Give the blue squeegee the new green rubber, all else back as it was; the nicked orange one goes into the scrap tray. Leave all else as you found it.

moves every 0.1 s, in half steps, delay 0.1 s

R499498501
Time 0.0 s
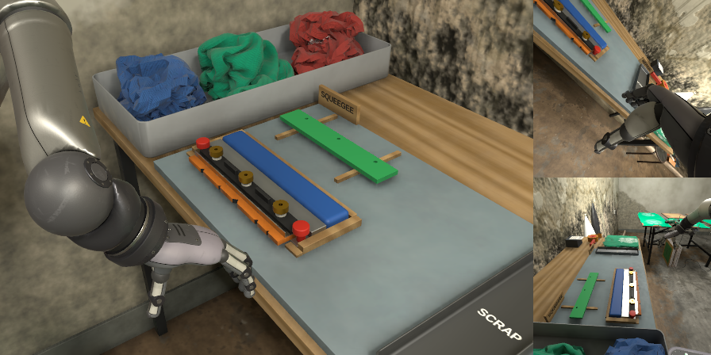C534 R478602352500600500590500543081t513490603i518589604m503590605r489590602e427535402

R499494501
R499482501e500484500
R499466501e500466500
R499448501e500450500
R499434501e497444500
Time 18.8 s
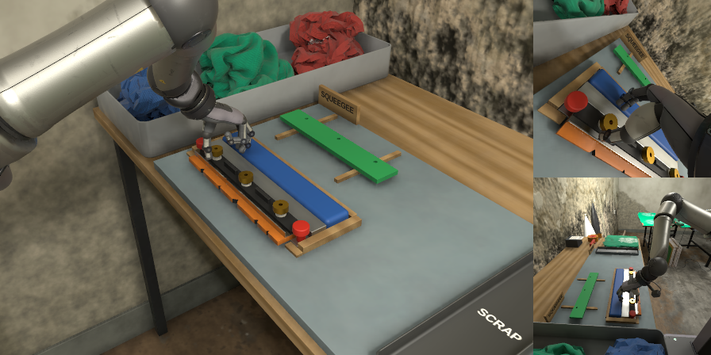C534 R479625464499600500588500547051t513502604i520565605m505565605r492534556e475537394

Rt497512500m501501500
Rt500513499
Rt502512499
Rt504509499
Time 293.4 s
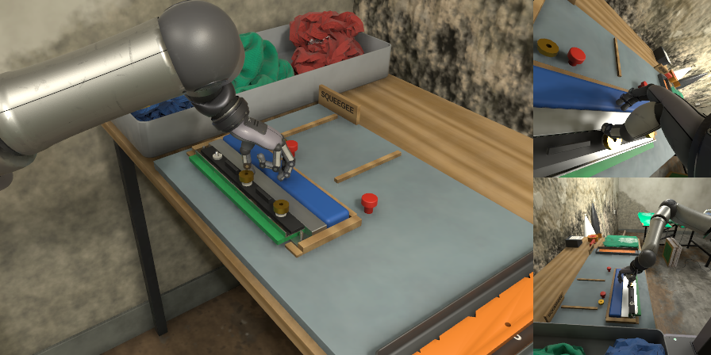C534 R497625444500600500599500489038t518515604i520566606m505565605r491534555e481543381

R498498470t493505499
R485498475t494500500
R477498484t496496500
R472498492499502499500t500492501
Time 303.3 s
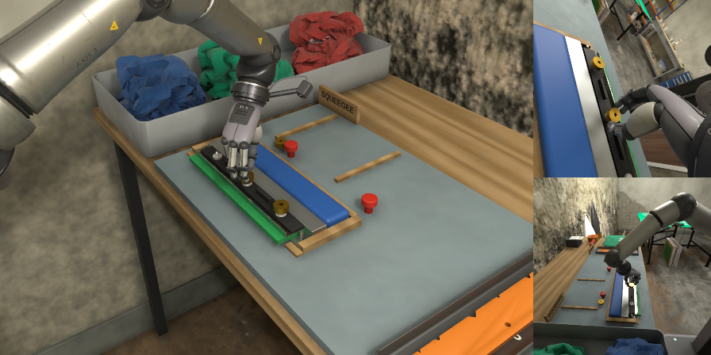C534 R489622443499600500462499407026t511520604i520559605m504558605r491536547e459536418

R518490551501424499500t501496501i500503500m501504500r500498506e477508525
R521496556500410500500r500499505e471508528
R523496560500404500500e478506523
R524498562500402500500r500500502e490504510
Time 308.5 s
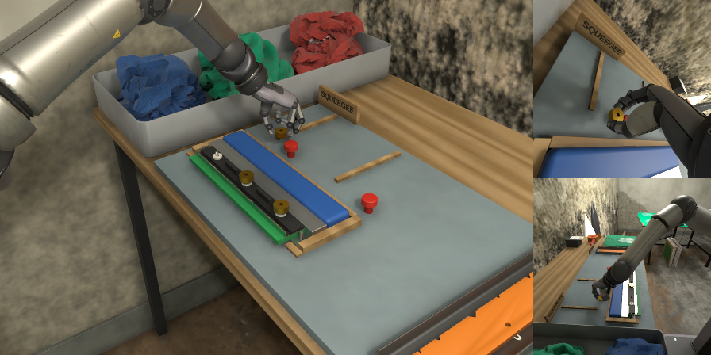C534 R504625481500600500600500507020t513523604i520555605m506556605r492534549e458538420

R499498499r500501499
R497490497t501513496i499493498r500501499
R494474497500496500500m500494498
R480464489500484500500r500501499
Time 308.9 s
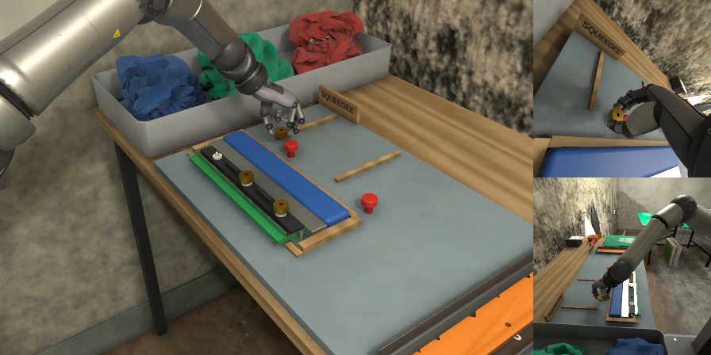C534 R504624481500600500600500507019t513524604i520555605m505556605r492536547e458538420

R456464477500462500500t501513496
R428474462501440499500t501514496e478416457
R407484450501422499500e469412451
R395494442500414500500e469420451
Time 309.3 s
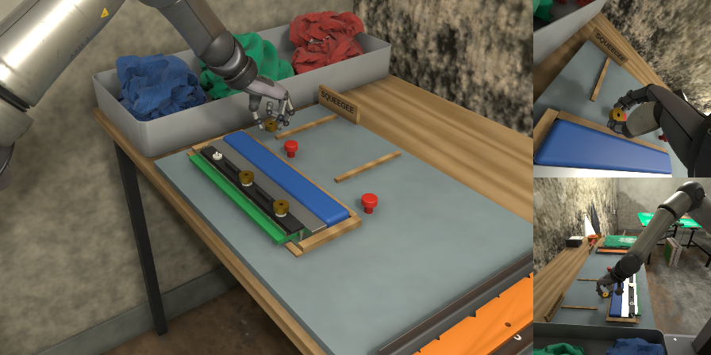C534 R497619477501600501596499528019t512524604i520555605m505556605r491536547e456529416

R394498440499414501500e487436441
R401502444497420503500e515460432
R413504452497430503500
R434506465499446501500
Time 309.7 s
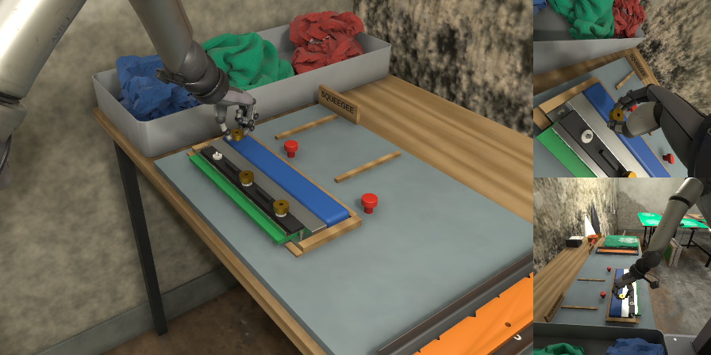C534 R481619468501600501573499569019t512524604i520555605m505556605r492536547e453517407

R456508477500464500500
R474508489500480500500
R487506496
hold
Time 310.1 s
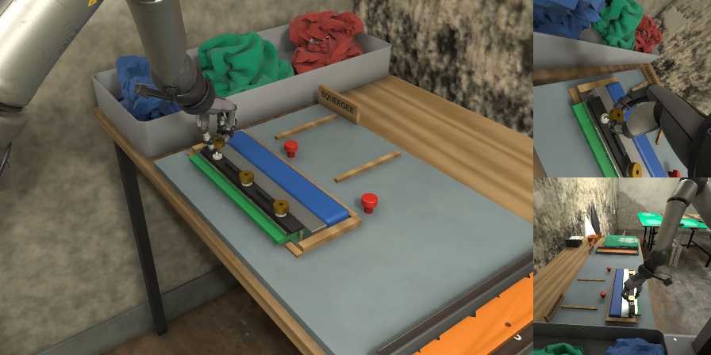C534 R474620464500600501557499582019t512524604i520555605m505556605r492536547e459517398

hold
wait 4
R497502500
R496506502
R496510502
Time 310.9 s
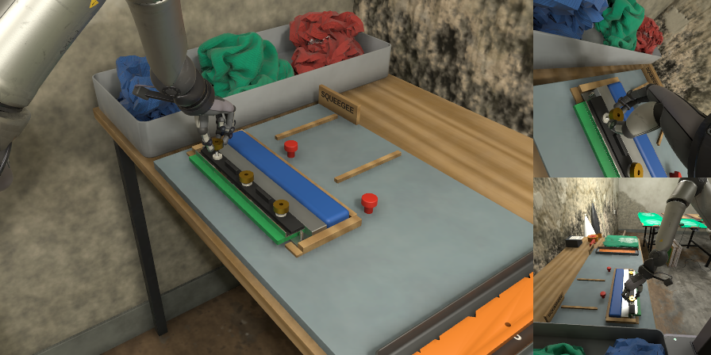C534 R473620464500600500557500582019t512524604i520555605m505556605r492536547e460518398

R497510500
R499510501
R499508499
R497506500
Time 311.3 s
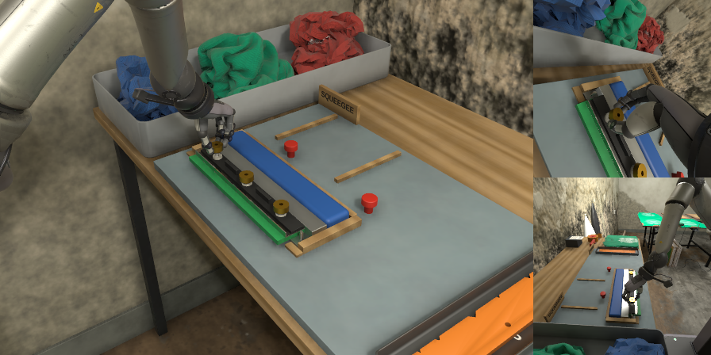C534 R473622464500600500557500582019t512524604i520555605m505556605r492536547e461519398

hold
hold
hold
R500502500
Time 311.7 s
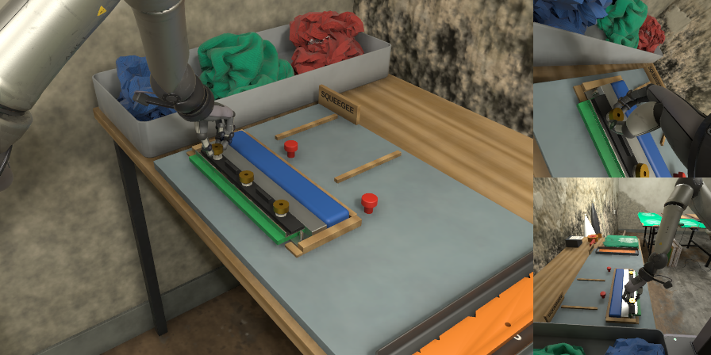C534 R473623464500600500557500582019t512524604i520555605m505556605r492536547e462520398

R500506500500502500500
R500508500500516500500
R499506501500536500500e481498529
R499504501499560499500
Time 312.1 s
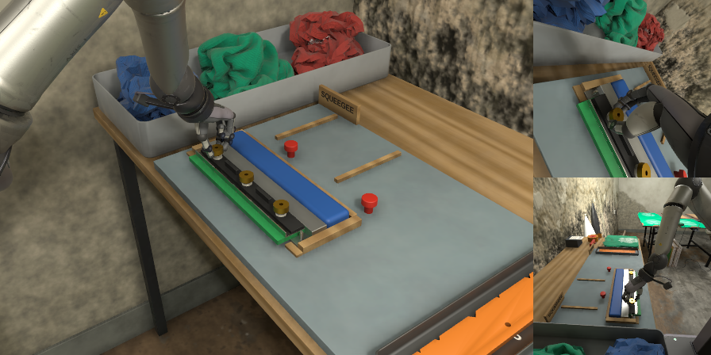C534 R473624464500600501560499580019t512524604i520555605m505556605r492536547e463521399

R499504501499580499500t503513496m500493497
R499504501500594500500
R499504501500602500500
R499504501499604501500
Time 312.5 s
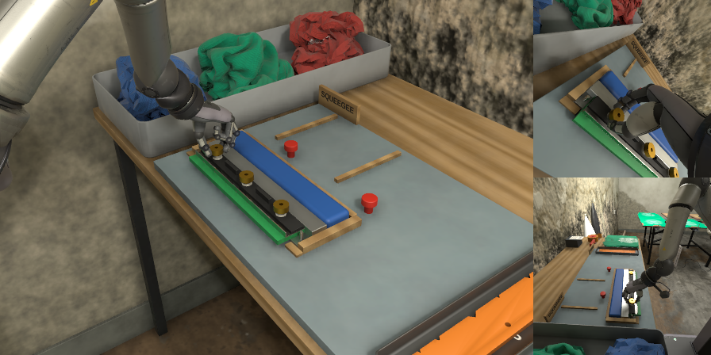C534 R473624464500600501588499547019t512523604i520554605m505555604r492536547e457520406

R497504500499598501500t502511498i499496499m500496499
R499502499499570501500t501504500i500499500m500499500
R500500497t500499500i500501500m500501500
R503500497500516500500t500498500i500502500m500502500
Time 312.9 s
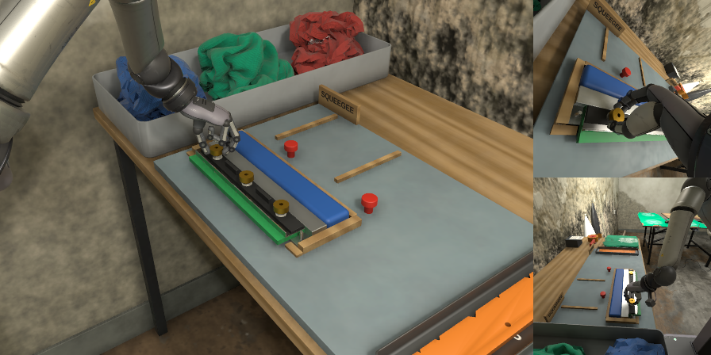C534 R474624464500600500600500500020t512522605i520554605m506556605r492536547e452523414

R506500497t500497500i500504500m500503500
R510498498t500496500i500505500m500504500
R511498500t501492499i500509500m500507500r500499504
R511498500t501492499m500506500r500497505
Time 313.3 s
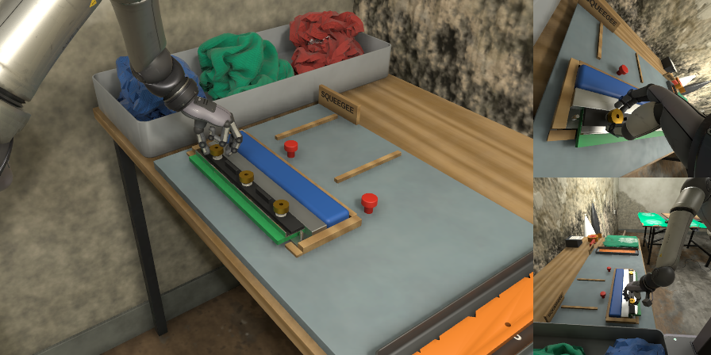C534 R475624464500600500600500496029t512517605i520559605m506559605r492536547e452524415

R513500501r500498506
R516502507t501498500m500502500r500499505
R519504512t500501500
R523502516500502500500t500503501m500501501r500500502e514516503
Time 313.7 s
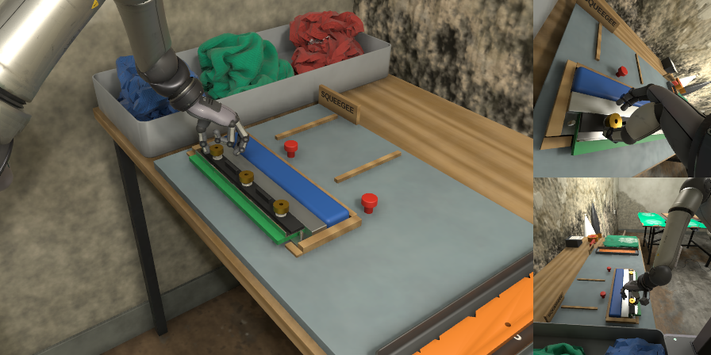C534 R477624464500600500600500496043t512509604i520565605m506565605r492534554e453524414

R529502514t501506501r500500501e516516501
R531502505t502509500r500500501e517512497
R532500495t502512500
R528500485t500515500
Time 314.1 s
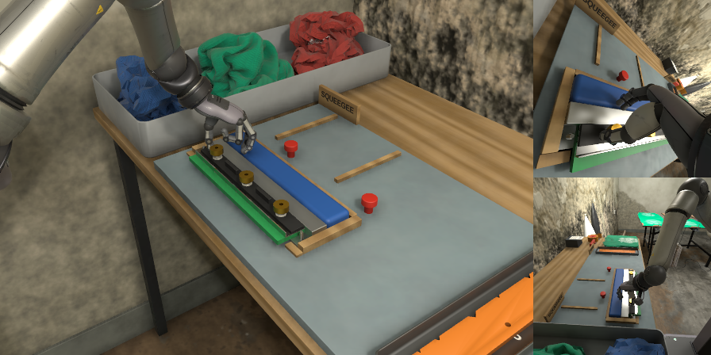C534 R480624467500600500600500495049t515504605i520565605m506566606r492534555e455526415

R521500475499502499500t496515500
R508500469t494512499
R495500468t491508499
R482500475t492502499
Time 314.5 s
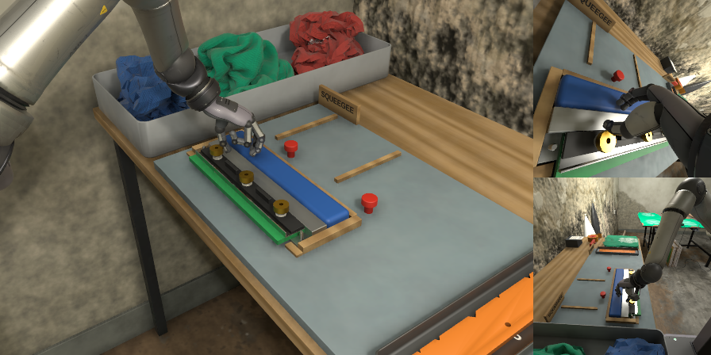C534 R484625463500600500600500494032t516521604i520565605m506566606r492534555e456526413

R473500485500500500500t494497500
R469500495t496494500
R468500505t499492501
R472500515t501489501
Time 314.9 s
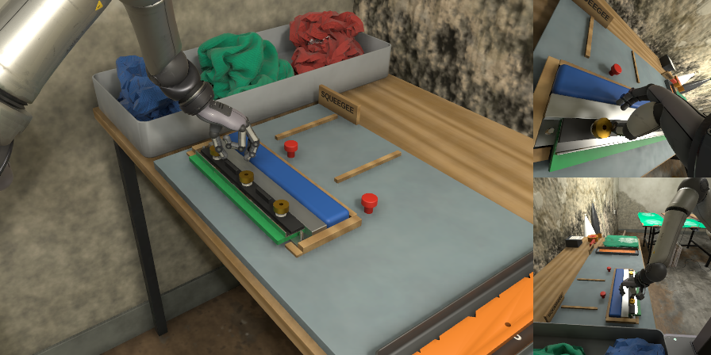C534 R481625461500600500600500494029t508524603i520565605m506566606r492534555e455524412

R478498523500502500500t503488501
R489498529t505489501
R502498530t509492501
R513498527t511496501e509516505
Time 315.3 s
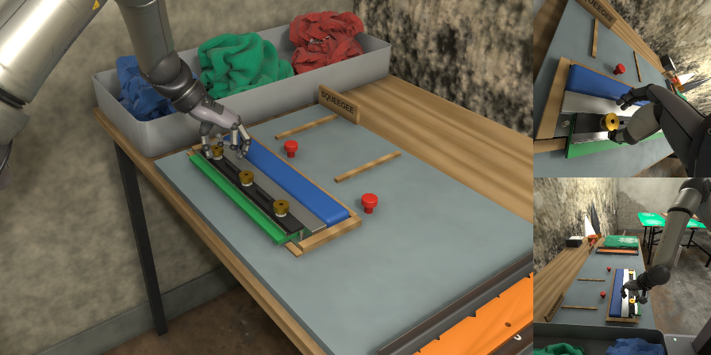C534 R478625463500600500600500493043t505510604i520565605m506566606r492534555e454524414

R524500518t511501501
R530500506501502499500t509506501
R531500496t506509500
R525498485t502512500
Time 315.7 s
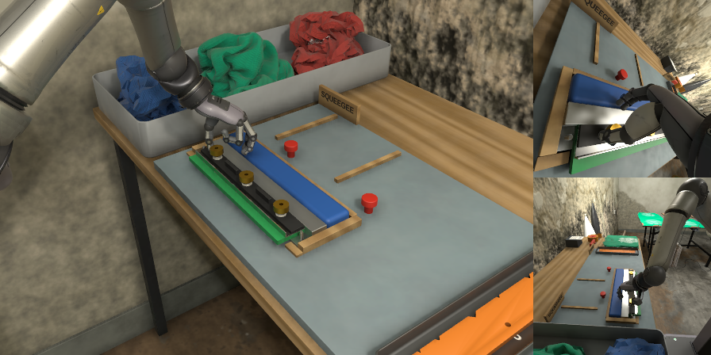C534 R481625466500600500600500493050t517503604i520565605m506566606r492534555e455527415

R519498480500502500500t498513500
R511498480t496511500
Rt494508500
R501500490t492504500
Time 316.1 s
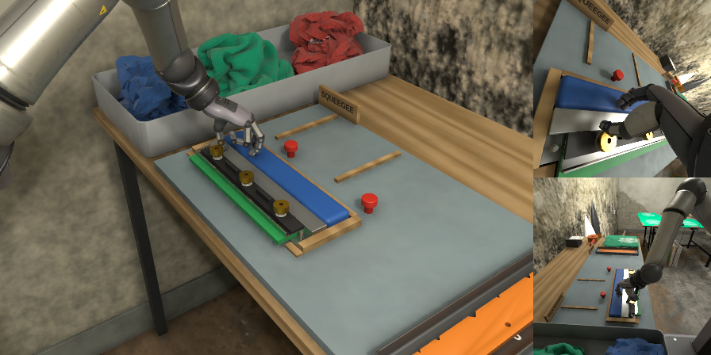C534 R484625464500600500600500492037t521516604i520565605m506566606r492534555e456526414

Rt491501500
Rt490498500
Rt491496500
Rt492494500
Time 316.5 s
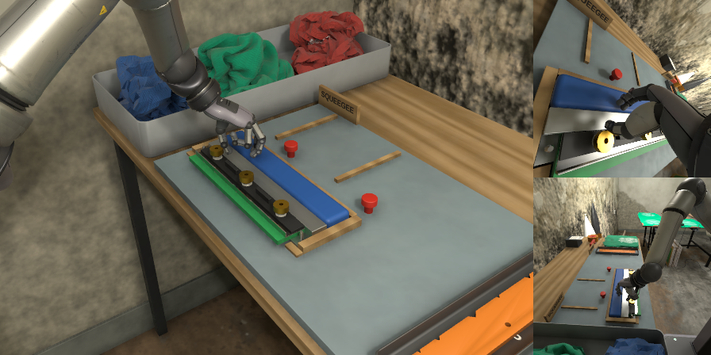C534 R484625463500600500600500492033t514520604i520565605m506566606r492534555e456526413

Rt494493500
Rt496492500
Rt498491500
R491498492t499490500
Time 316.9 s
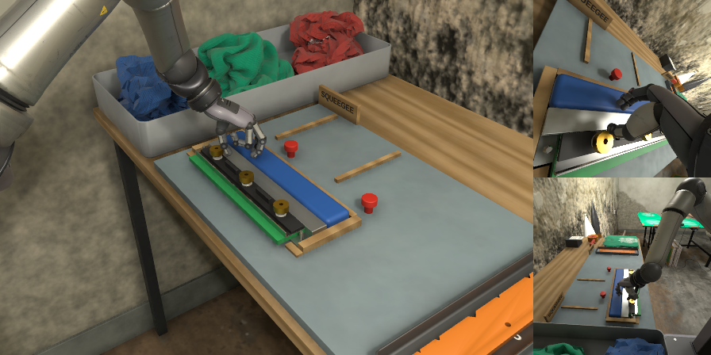C534 R484625463500600500600500492034t510519604i520565605m506566606r492534555e456526413

R486498486t499490500
R477498484500502500500t500489500
R469500487t500488500
R465500497t502488500
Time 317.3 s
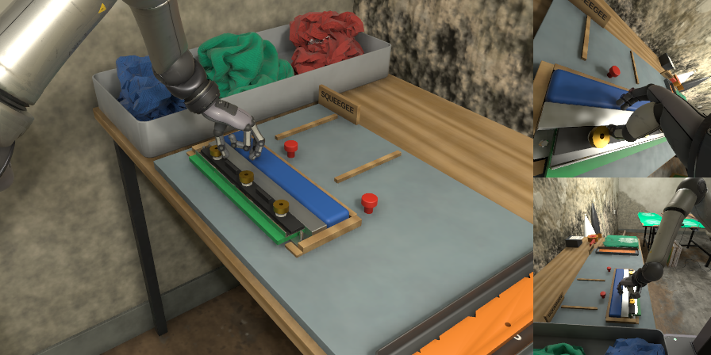C534 R483624461500600500600500491036t509517604i520565605m506566606r492534555e456525412

R465500508t503488500
R471500519t505491501
R479498525t506495501e496510513
R492498526500502500500t506500501
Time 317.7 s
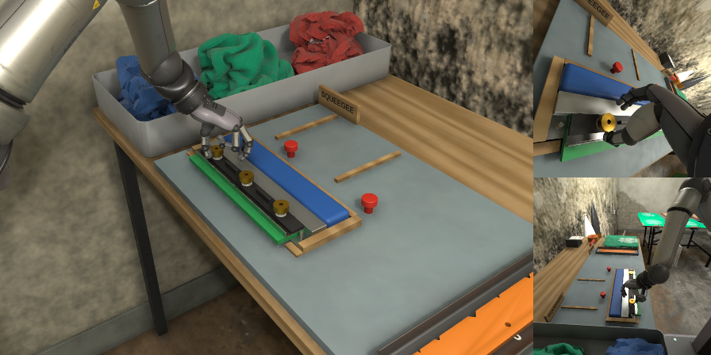C534 R478625462500600500600500491048t510505604i520565605m506566606r492534555e454524414

R505498524500502500500t503505500
R516500518t500508500
R521500512t499508500
R527498504t499509500
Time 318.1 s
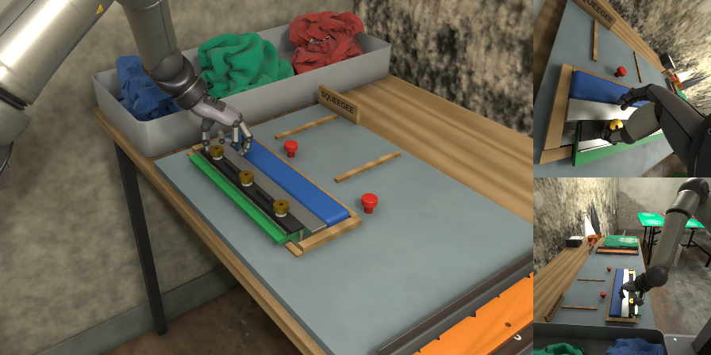C534 R479625466500600500600500490048t513505604i520565605m506566606r492534555e454526415

R531498494500502500500t499511500
R528500482t498513500
R522500474t496514499
R508500469t493512499
